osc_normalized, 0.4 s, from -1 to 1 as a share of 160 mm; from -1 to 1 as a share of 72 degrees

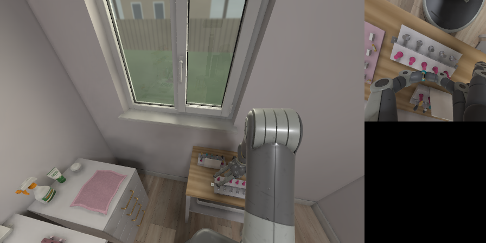R 521 13 95, -1 2 -100, -52 85 2, 5, tips 0 -18 158, 30 119 162, 0 10 160, -30 115 165. Base. Camera 21 187 891, 74 28 -62, 35 -94 0

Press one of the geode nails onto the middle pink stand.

[-0.012, 0.008, -0.167, 0.000, 0.000, -0.007, 1.00, 0.000, 0.000, 0.000, 0.000, 0.000, 0.000, 0.000, 0.000, 0.000, 0.000, 0.000, 0.000, 0.000, 0.000, 0.000]
